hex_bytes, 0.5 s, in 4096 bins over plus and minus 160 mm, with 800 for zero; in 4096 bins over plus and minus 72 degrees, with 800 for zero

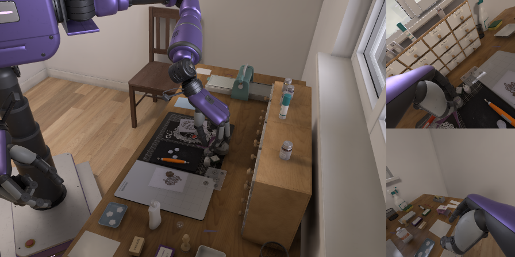R -424 763 649, 73 68 -2, -6 3 -100, 37, tips 27 38 218, 26 126 219, 11 76 130, -17 70 116, -37 68 104. L 101 870 1025, 0 100 -2, -91 1 42, 13, tips 26 -62 218, 42 -102 219, 11 -102 219, -17 -70 115, -37 -68 104. Camera 1684, 2 61 79, 100 -4 0

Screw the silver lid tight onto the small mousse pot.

8007FF800800800800C808008008008008008008008008008008008008008008007F680C7FD8058012B2EBC800800800800800800800800800800800800800800800
